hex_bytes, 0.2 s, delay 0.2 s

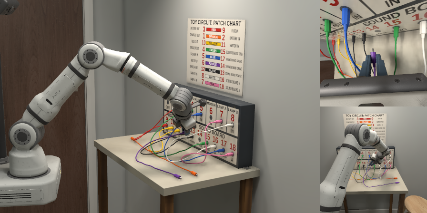R 111 486 1849, 12 73 67, 50 54 -68, 11. Base. Camera 592, 0 20 98, 100 -1 0

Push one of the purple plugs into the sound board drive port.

87D8338EF7F8856894FF2800800800
